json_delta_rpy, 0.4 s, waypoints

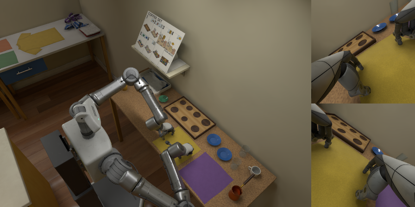R 536 -259 15, 0 7 -100, 100 -1 0, 37, tips 13 14 134, 16 88 135, 7 47 80, -11 43 72. L 542 -84 16, 0 -7 -100, -100 5 0, 37, tips 13 -14 134, 16 -88 135, 6 -47 80, -11 -43 71. Base. Camera -71 -760 1360, 40 54 -74, 79 -61 -1

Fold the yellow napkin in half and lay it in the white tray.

{"right": {"position": {"x": -0.3, "y": 0.6, "z": -5.1}, "rotation": {"roll": 0.1, "pitch": 0.2, "yaw": -0.5}, "grip": 0.19, "thumb": {"thumb_x": 0.0, "thumb_y": 8.3, "thumb_z": 0.0}, "index": {"index_x": 1.2, "index_y": -10.9, "index_z": 0.0}, "middle": {"middle_x": 0.0, "middle_y": 0.0, "middle_z": -4.0}, "ring": {"ring_x": 0.0, "ring_y": 0.0, "ring_z": -3.0}}, "left": {"position": {"x": 0.3, "y": -0.2, "z": -3.8}, "thumb": {"thumb_x": 0.2, "thumb_y": 0.5, "thumb_z": 0.2}, "index": {"index_x": 0.0, "index_y": 0.9, "index_z": 0.0}, "middle": {"middle_x": 0.0, "middle_y": 0.0, "middle_z": 0.1}, "ring": {"ring_x": 0.0, "ring_y": 0.0, "ring_z": 0.1}}}
